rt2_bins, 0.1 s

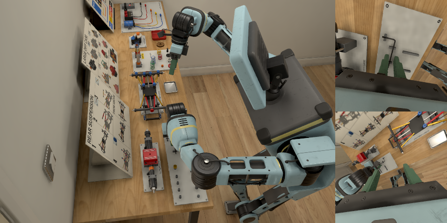R 451 -285 304, 21 21 -95, -28 -92 -27, 66. L 467 -81 35, 0 0 -100, -100 -1 0, 14. Base. Camera 603 755 1147, -8 -68 -73, -99 12 0

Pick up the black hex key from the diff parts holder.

0 128 128 128 128 128 128 102 128 128 124 128 128 128 222 128 128 128
